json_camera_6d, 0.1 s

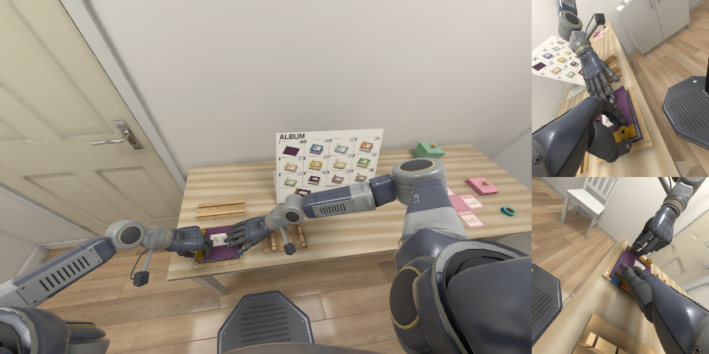R -38 242 657, -5 63 77, -99 6 -12, 29, tips 56 104 75, 27 143 97, 4 153 102, -18 145 97, -40 123 85. L -226 256 599, 0 64 77, -96 22 -19, 28, tips 15 -25 124, 24 -68 126, 6 -68 125, -10 -41 61, -22 -39 56. Base. Camera 675, 0 -64 -77
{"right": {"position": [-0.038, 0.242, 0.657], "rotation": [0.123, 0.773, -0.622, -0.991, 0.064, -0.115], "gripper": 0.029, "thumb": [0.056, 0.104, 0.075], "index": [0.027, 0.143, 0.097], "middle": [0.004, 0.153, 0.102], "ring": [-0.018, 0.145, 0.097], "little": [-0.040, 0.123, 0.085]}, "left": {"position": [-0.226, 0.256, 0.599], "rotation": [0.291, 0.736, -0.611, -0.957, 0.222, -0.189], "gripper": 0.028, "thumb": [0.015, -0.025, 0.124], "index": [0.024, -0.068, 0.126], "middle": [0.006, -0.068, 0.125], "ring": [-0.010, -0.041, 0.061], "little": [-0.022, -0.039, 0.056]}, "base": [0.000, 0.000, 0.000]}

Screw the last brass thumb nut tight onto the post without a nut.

{"right": {"position": [-0.033, 0.246, 0.663], "rotation": [0.123, 0.767, -0.630, -0.992, 0.099, -0.073], "gripper": 0.015, "thumb": [0.056, 0.104, 0.075], "index": [0.027, 0.143, 0.097], "middle": [0.004, 0.135, 0.118], "ring": [-0.018, 0.145, 0.097], "little": [-0.040, 0.123, 0.086]}, "left": {"position": [-0.226, 0.256, 0.600], "rotation": [0.586, 0.623, -0.517, -0.810, 0.447, -0.380], "gripper": 0.027, "thumb": [0.015, -0.025, 0.124], "index": [0.024, -0.067, 0.126], "middle": [0.006, -0.068, 0.125], "ring": [-0.010, -0.041, 0.064], "little": [-0.021, -0.039, 0.057]}, "base": [0.000, 0.000, 0.000]}
